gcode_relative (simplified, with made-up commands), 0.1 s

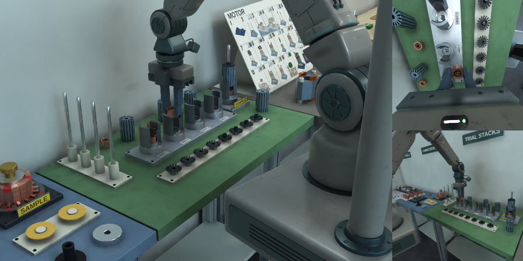R 560 32 898, 0 0 -100, -97 -23 0, 27. Camera -407 765 1407, 69 -58 -43, -65 -76 -1

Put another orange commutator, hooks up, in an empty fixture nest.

G91 G1 X10.3 Y-7.9 Z-1.2 A0.2 B0.1 C-0.4 S0.0
